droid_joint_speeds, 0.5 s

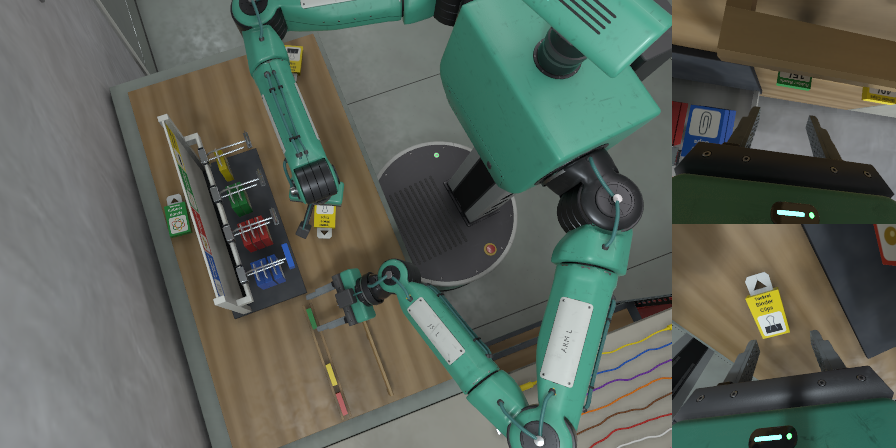R joints 83 24 -90 110 85 -97 28, 485 -53 975, -4 -13 -99, 85 -53 3, 68. L joints 85 49 -113 127 7 -69 -80, 594 179 966, 85 -9 -51, 10 99 0, 62. Torso joints 676. Base. Camera 595 251 2051, -11 -21 -97, -90 44 1

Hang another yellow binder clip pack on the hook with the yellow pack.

[-0.04, -0.18, -0.07, -0.16, 0.01, 0.01, -0.12, 0.38, 0.44, 0.60, -0.26, -0.21, 0.97, 0.72, -0.88, 0.44, 0.001, 0.000, 0.000, 0.000]
